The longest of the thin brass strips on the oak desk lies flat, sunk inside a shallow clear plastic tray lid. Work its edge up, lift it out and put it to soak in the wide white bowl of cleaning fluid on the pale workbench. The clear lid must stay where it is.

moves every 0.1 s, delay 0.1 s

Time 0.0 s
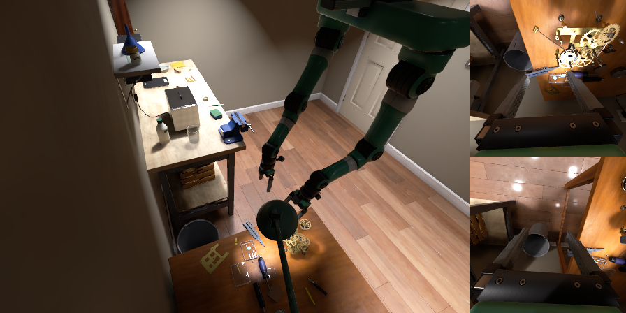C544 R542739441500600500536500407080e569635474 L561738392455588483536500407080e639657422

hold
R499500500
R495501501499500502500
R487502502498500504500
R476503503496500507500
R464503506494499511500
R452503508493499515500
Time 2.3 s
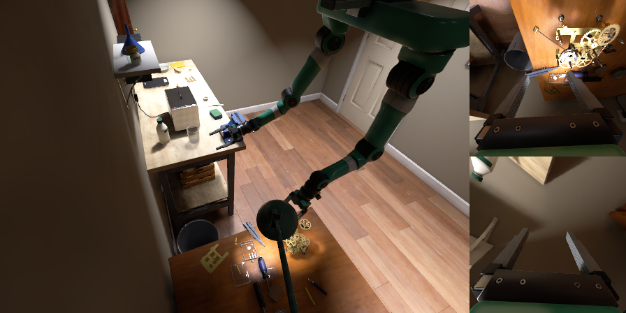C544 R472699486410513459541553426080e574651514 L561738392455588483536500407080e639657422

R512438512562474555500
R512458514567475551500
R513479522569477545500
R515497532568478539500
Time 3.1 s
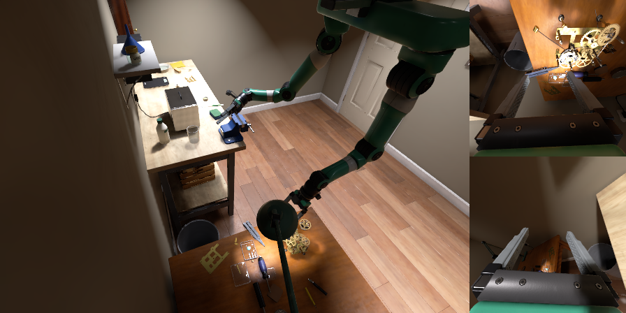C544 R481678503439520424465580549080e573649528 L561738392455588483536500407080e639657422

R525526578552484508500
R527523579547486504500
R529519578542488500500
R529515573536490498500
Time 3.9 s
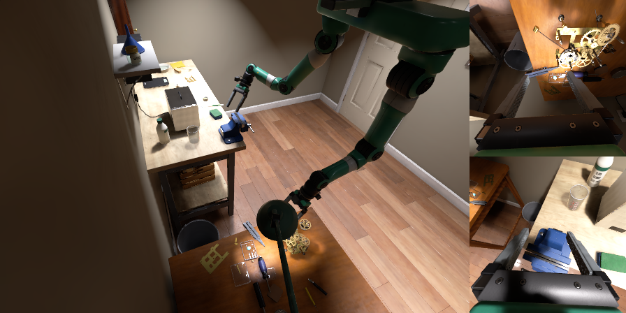C544 R498690549454577455438508578080e573646540 L561738392455588483536500407080e639657422

R514501525511498496500
R508500514
hold
hold
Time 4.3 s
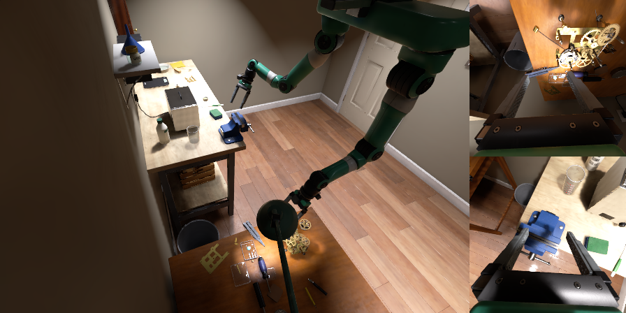C544 R503690559459584465436500577080e573645541 L561738392455588483536500407080e639657422

hold
B499500501
B492501505
B478504512
B461506520
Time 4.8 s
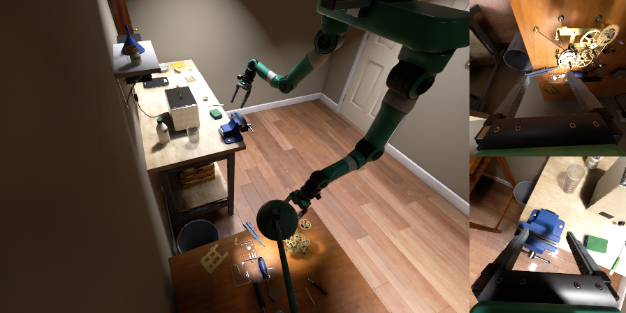C544 R503690559459585466435500576080e574645541 L561738392455588482536500407080e640657422

B448508527
R501501501 B441508532
B440509533
B444508531
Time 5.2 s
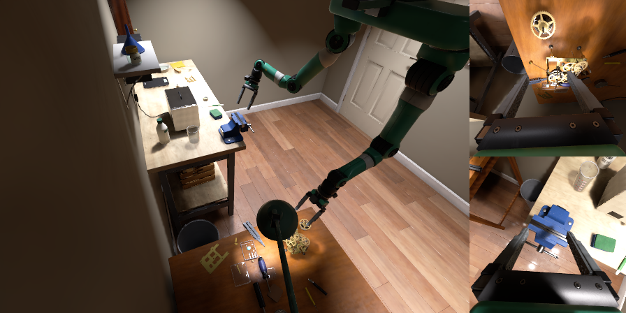C544 R516690555462585463431500572080e587645542 L585738392457588480543500409080e661657428

B453507525
B468505518
B485502509
B499500506
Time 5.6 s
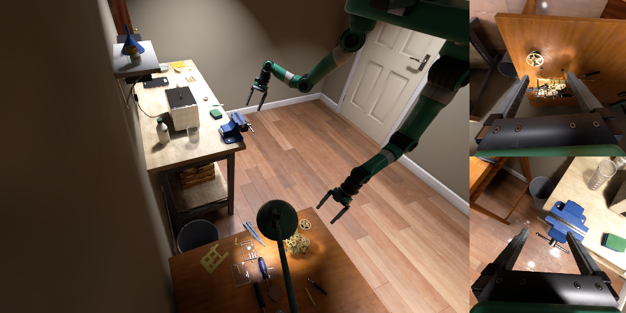C544 R528691552464585461426500567080e600645544 L608739394458588477549500413080e683657435

B506499511
B510499522
B513499533
B516499543
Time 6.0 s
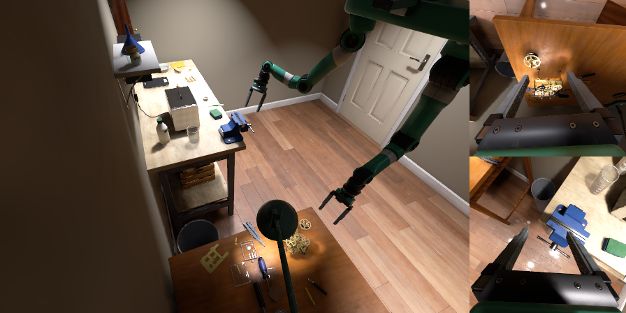C544 R526691547466585459423500564080e597645542 L612738392459588475552500414080e683657436

B519499552
B522499560
B525498567
B528498574
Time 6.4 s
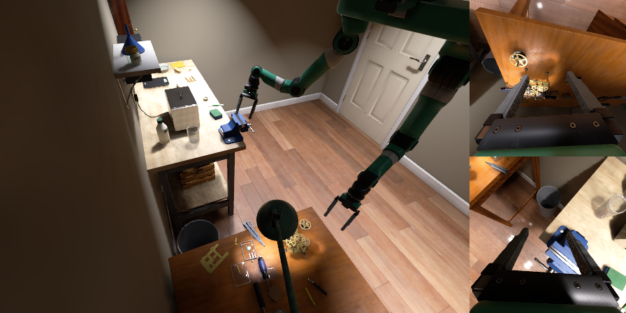C544 R511691525472585455415500553080e583645530 L617738383463588470563500422080e682657436

B530498580
B532499584
B533499587
B533499588
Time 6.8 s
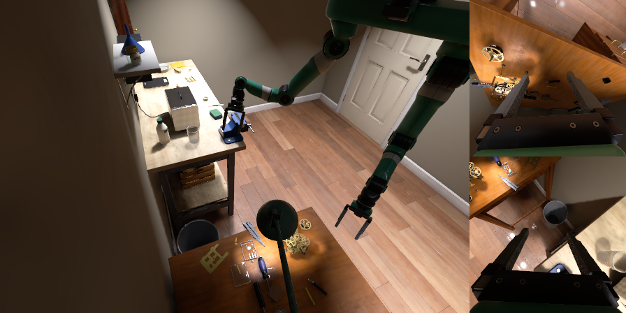C544 R494691487482585450406500534080e563645507 L628738371470588463578500437080e681657437

B533499589
B533499589
B533498587
B532498584
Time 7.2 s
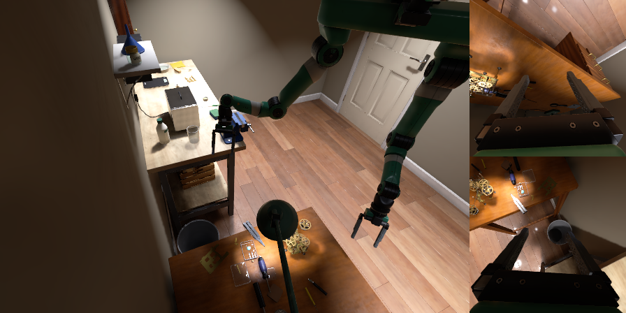C544 R486691440495585447400500510080e548645476 L644738360480588456591500458080e679657437

B531498580
B528499575
B526499568
B523499561
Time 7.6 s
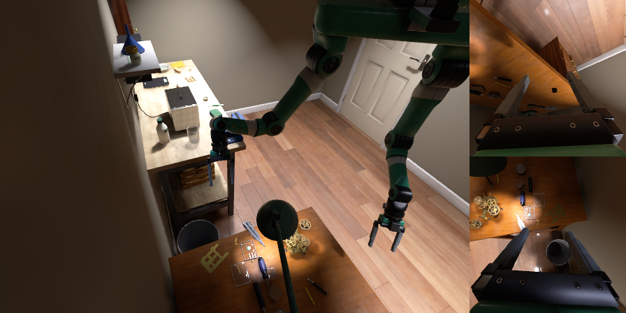C544 R488691396507585447401500488080e541645446 L660738354490588453598500480080e677657436

B520498553
B516498544
B512499534
B509499524
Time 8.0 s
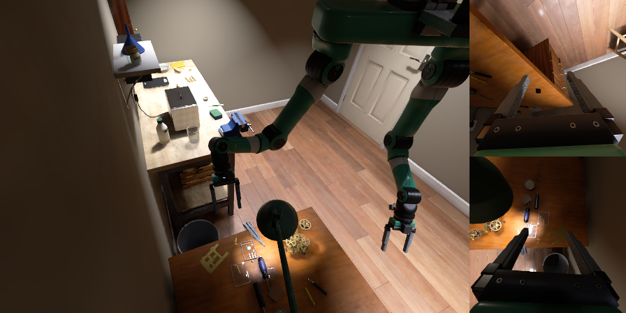C544 R496691368514585449404500473080e540645424 L672738352497588452600500495080e676657436

B505500514
hold
hold
hold
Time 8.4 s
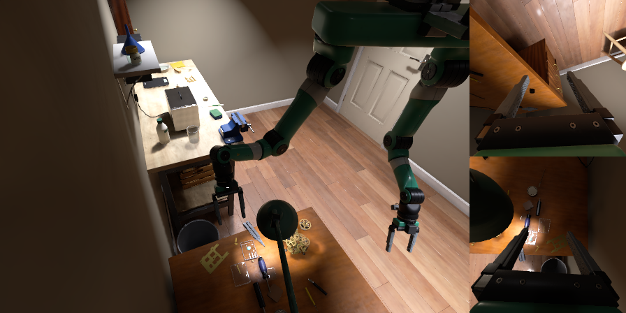C544 R499691359517585450405500468080e540645418 L676738352500588452600500500080e676657436

hold
hold
R500501500 L500501500
R500504500e500504500 L500504500e500504500
R500508500e500509500 L500508500e500509500
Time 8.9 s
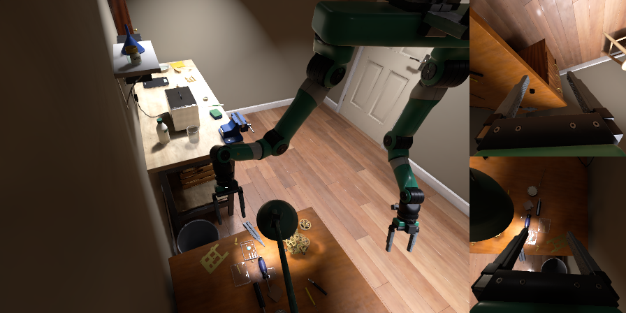C544 R499691359517585450405500468080e540645418 L675738352500588452600500499080e676657436

R500514500e500515500 L500514500e500515500
R500520500e500521500 L500520500e500521500
R500526500e500525500 L500526500e500525500
R500531500e500528500 L500531500e500528498
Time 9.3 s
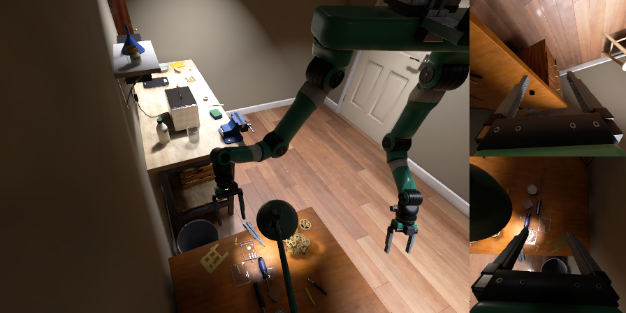C544 R499694359517585450405500468080e540649418 L675742352500588452600500500080e676660436

R500534500e501529500 L500534500e500529497
R500533500e501529500 L500533500e500529498
R500532500e501529500 L500532500e500529498
R500530500e500529500 L500530500e500529499
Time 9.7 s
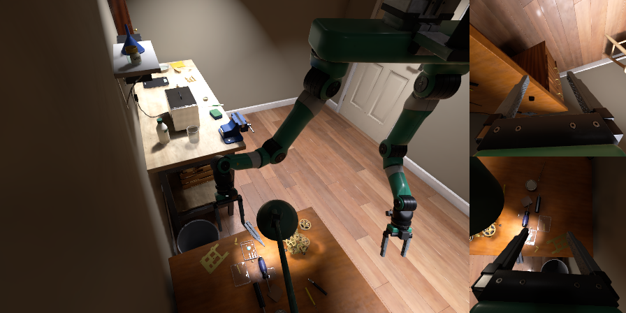C544 R499704359517585450405500468080e541658418 L675752352500588452600500500080e676669435

R500530500e500529500 L500529500e500529500
R500528500e500529500 L500528500e500529501
R500528500e500529500 L500528500e500529500
R500527500e500529500 L500528500e500529501
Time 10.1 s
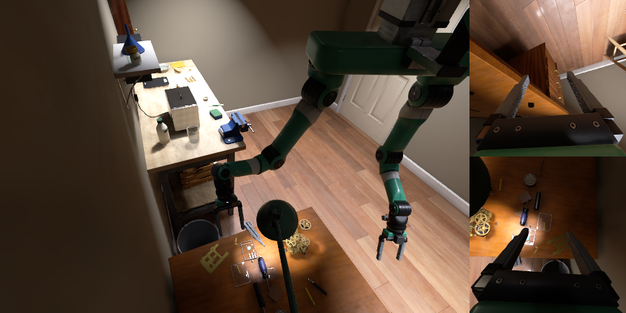C544 R499714359517585450405500468080e541667418 L675762352500588452600500500080e676678435

R500529500e500529500 L500529500e500529500
R500528500e500529500 L500528500e500529500
R500529500e500529500 L500529500e500529500
R500530500e500529500 L500529500e500529500
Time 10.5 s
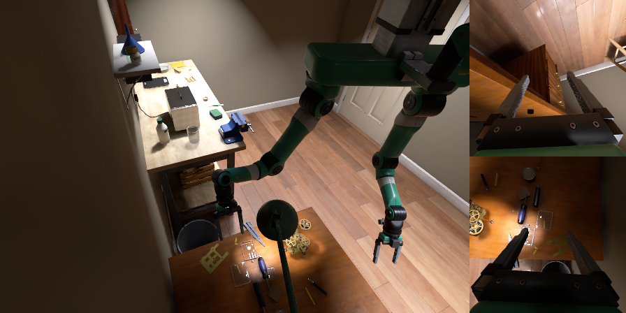C544 R499723359517585450405500468080e541676418 L675771352500588452600500500080e676687435

R500529500e500529500 L500529500e500529500
R500529500e500529500 L500529500e500529500
R500529500e500529500 L500529500e500529500
R500529500e500529500 L500529500e500529500
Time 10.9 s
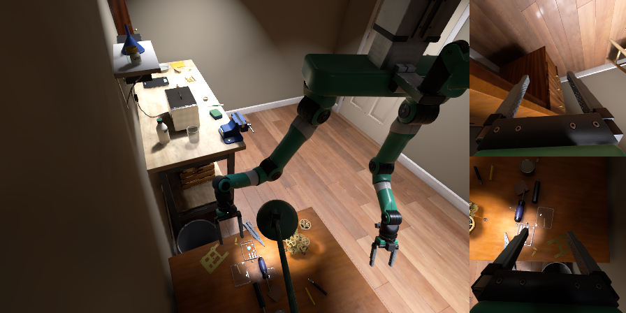C544 R499732359517585450405500468080e541685418 L675780352500588452600500500080e676696435

R500529500e500529500 L500528500e500529500
R500527500e500529500 L500527500e500529500
R500527500e500529500 L500528500e500529500
R500528500e500529500 L500529500e500529500
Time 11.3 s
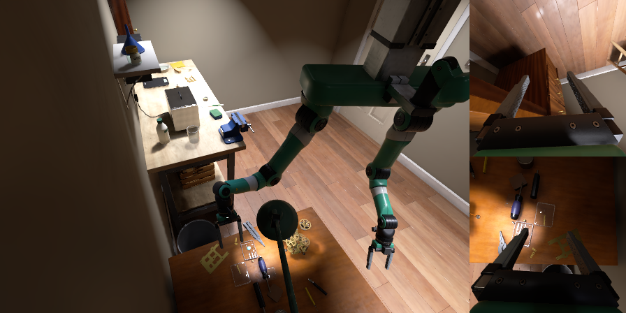C544 R499741359517585450405500468080e541694418 L675789352500588452600500500080e676705435

R500529500e500529500 L500529500e500529500
R500530500e500529500 L500529500e500529500
R500528500e500529500 L500527500e500529501
R500524500e500529500 L500524500e500529502
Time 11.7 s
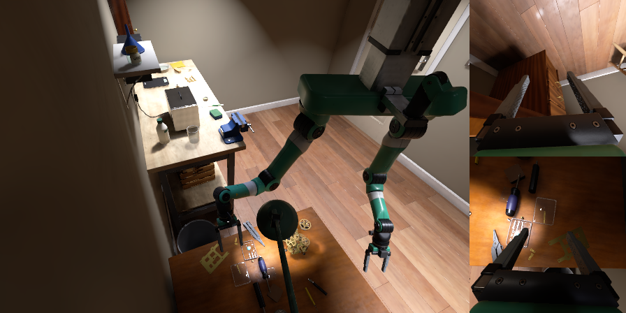C544 R499750359517585450405500468080e541703418 L675798352500588452600500500080e676715435

R500519500e499525500 L500519500e500525503
R500513500e499518500 L500513500e500518502
hold
L500504500
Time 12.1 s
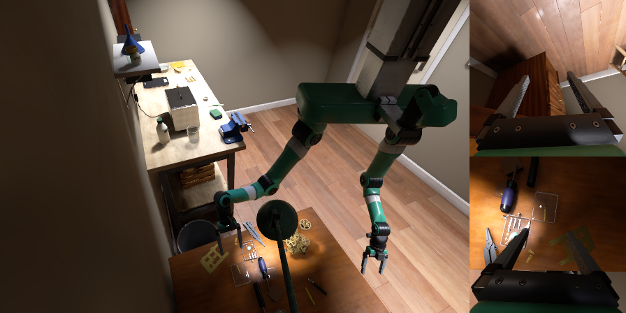C544 R499757359517585450405500468080e540712418 L675805352500588452600500500080e676723436

hold
hold
hold
R501501499 L500500500
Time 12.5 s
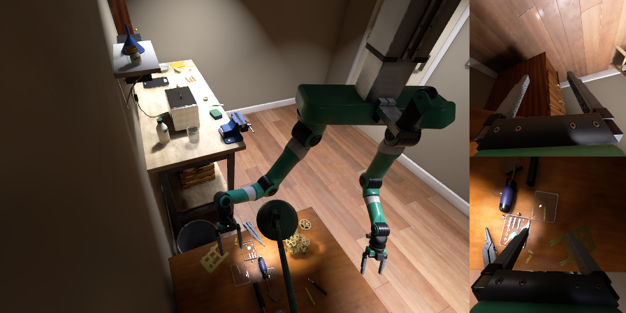C544 R499758359517585450405500468080e540712418 L675806352500588452600500500080e676724436

R507503492
R514505484501500500500
R519507477
R521509473502501501500
R519515465502504501500
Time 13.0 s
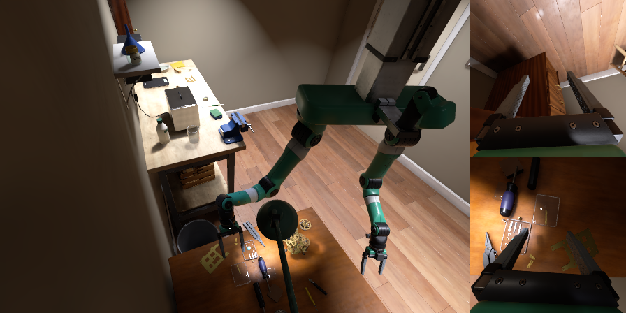C544 R502759356517585450405500468080e542713417 L675806352500588452600500500080e676724436

R516522459503507501500
R512527462
R508526471
R504522485
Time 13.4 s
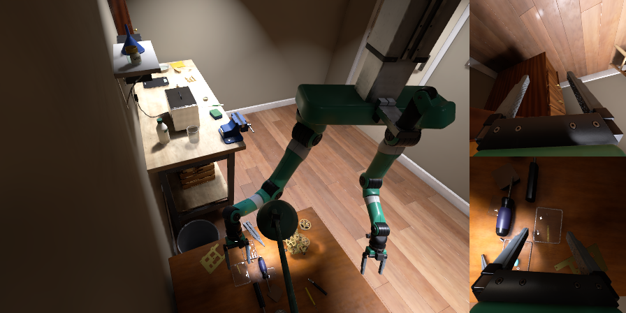C544 R507765344514587452404500473080e545713412 L676806352500588452600500500080e676724436

R502516493
R500511498
R500507499
R500505500
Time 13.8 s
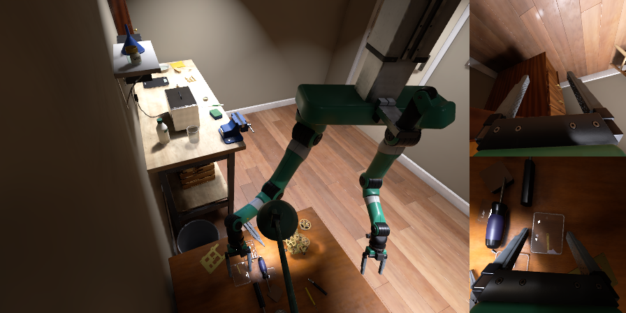C544 R509771340513587452403500474080e545712409 L675806352500588452600500500080e676724436

hold
R500502500
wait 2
R500501500
R500500500500500500497
hold
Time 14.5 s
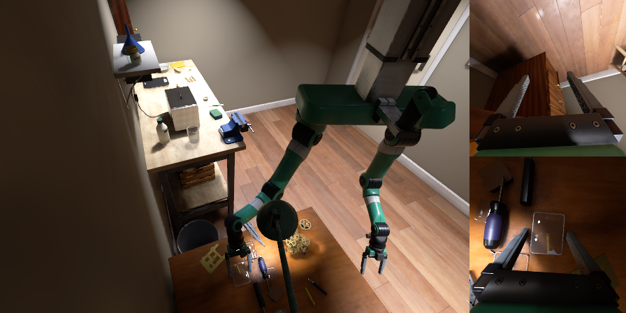C544 R508771340513587452403500474080e545712409 L675806352500588452600500500080e676724436

hold
R500500500500500500497
hold
R500500500500500500497
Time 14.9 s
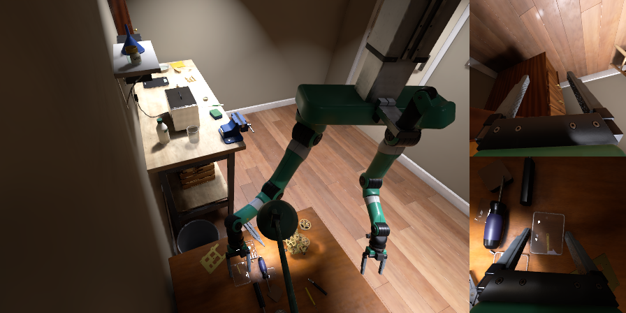C544 R508771340513587452403500474074e545712409 L675806352500588452600500500080e676724436

hold
R500500500500500500497
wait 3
R500498500
R500497500
